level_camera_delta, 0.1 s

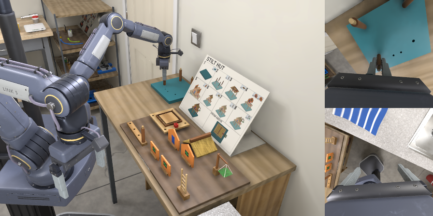R -191 523 517, 0 100 0, -55 0 -83, 110. L 9 759 1512, 0 100 0, -4 0 -100, 14. Base. Camera 827, 0 54 84, 100 0 0

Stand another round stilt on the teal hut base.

R500500500 L500501500500500500520 B500500500
